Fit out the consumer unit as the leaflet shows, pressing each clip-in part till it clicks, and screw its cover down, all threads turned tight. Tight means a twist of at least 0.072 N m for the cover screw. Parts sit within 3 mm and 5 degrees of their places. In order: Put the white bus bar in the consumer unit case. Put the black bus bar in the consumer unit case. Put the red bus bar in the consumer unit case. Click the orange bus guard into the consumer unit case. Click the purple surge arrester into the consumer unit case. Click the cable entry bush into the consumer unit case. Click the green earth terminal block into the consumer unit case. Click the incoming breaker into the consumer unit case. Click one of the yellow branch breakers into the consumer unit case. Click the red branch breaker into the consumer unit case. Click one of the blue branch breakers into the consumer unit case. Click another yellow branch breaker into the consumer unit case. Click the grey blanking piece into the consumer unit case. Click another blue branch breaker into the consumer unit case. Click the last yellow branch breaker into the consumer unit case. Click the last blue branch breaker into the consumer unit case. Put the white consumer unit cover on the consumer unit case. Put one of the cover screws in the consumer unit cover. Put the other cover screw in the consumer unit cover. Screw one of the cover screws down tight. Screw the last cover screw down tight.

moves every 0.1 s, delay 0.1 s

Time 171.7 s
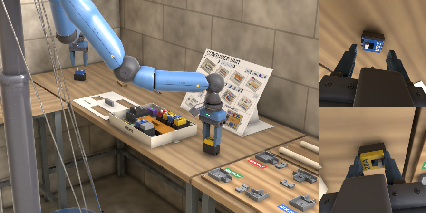C521 R550699689500600500569500428043e470631689 L389694921500600500597500477062e390633841

R476463513500516500500
R462471520500528500500
R455485524500539501500
R452495526500545501500
R452499526500546501500
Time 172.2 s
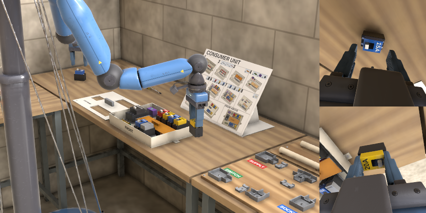C521 R530686699501600500518500402043e451641693 L389694921500600500597500477062e390633841

R453501526501546501500
R453501526501547501500
R452503526500547501500
R452505526500546500500
R457511523501537500500
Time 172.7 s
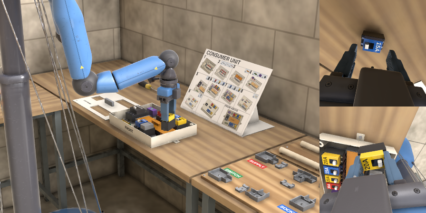C521 R504687714501600499435500424043e428646692 L389694921500600500597500477062e390633841

R466519518501523500500
R477524512500511501500
R489525505500504501500
R497519501
R500508500
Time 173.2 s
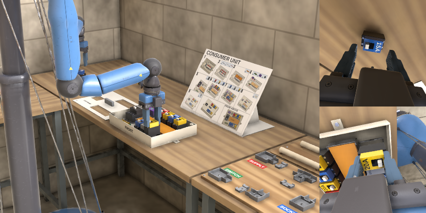C521 R493699719500600500420500441043e419646689 L389694921500600500597500477062e390633841

hold
hold
hold
hold
R502502501499500502500
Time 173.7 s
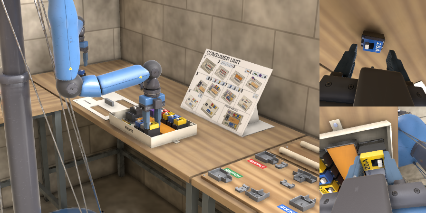C521 R493699719500600500420500440043e419646689 L389694921500600500597500477062e390633841

R503503501497500504500
R502504501
R500506500
R499506499501500499500
R499507499501500498500
